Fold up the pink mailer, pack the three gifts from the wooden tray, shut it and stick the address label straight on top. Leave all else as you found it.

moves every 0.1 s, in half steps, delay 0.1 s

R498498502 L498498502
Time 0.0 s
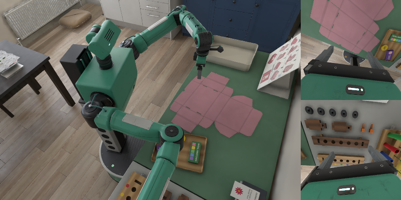C552 R469742266500600499474499404110e501701353 L550720470501600501474501403110e527680559

B500502499
B500509495
B501518489
B501528484
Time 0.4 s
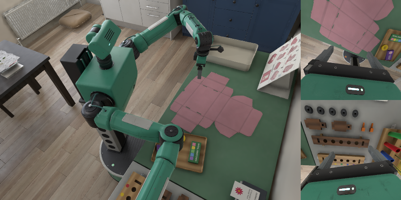C552 R468742267500600500473500404110e500701353 L550720470501600501473501404110e528680560

B501536479
B502544475
B503550470
B503557466
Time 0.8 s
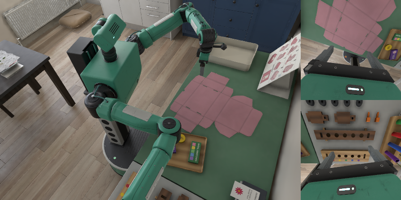C552 R460742280500600499467500406110e499701362 L556720477501600501467501406110e538680567

B503562463
B503566462
B504569460
B504571458
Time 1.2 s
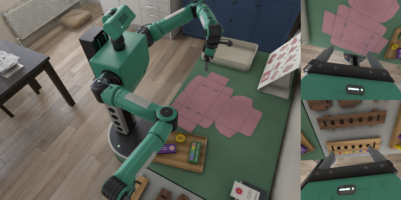C552 R449742300500600499456499410110e496701377 L566720486501600501457501410110e557680577

B504572458
B504571459
B504569460
B504566461
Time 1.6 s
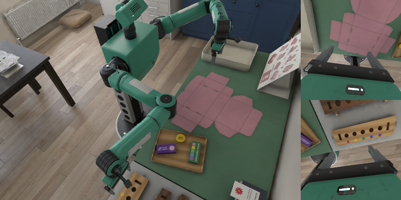C552 R440742325500600499446499416110e496701395 L579720495501600500446501416110e581680586

B503562463
B503557467
B502550471
B502543475
